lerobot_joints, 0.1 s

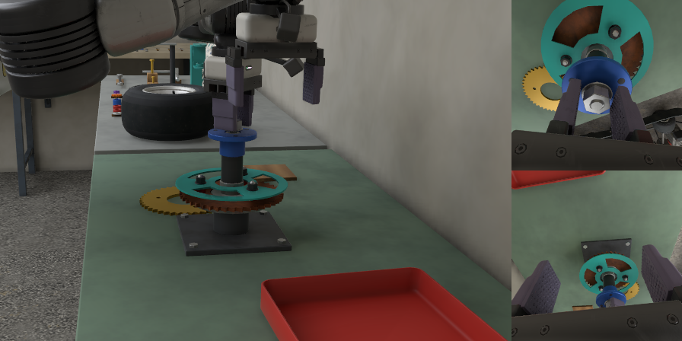R joints 81 58 -67 104 89 -106 -58, 505 -335 272, 0 0 -100, -97 -23 0, 94. L joints 83 -3 -84 84 83 -96 54, 458 -140 198, 0 0 -100, -54 -84 0, 36. Torso joints 372. Base. Camera 419 -1238 418, 7 96 -27, 100 -6 3
{"right_j1.pos": 81.0, "right_j2.pos": 57.9, "right_j3.pos": -67.3, "right_j4.pos": 104.5, "right_j5.pos": 88.9, "right_j6.pos": -105.7, "right_j7.pos": -58.1, "right_grip.pos": 100, "left_j1.pos": 83.4, "left_j2.pos": -3.3, "left_j3.pos": -83.8, "left_j4.pos": 84.5, "left_j5.pos": 82.6, "left_j6.pos": -96.0, "left_j7.pos": 54.1, "left_grip.pos": 38, "t1.pos": 372.2, "forward.pos": 0.0, "left.pos": 0.0, "turn_left.pos": 0.0}

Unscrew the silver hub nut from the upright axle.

{"right_j1.pos": 81.1, "right_j2.pos": 57.9, "right_j3.pos": -67.3, "right_j4.pos": 104.5, "right_j5.pos": 89.0, "right_j6.pos": -105.7, "right_j7.pos": -58.0, "right_grip.pos": 100, "left_j1.pos": 84.7, "left_j2.pos": -3.1, "left_j3.pos": -85.1, "left_j4.pos": 84.6, "left_j5.pos": 83.9, "left_j6.pos": -94.6, "left_j7.pos": 26.8, "left_grip.pos": 38, "t1.pos": 371.8, "forward.pos": 0.0, "left.pos": 0.2, "turn_left.pos": 0.0}
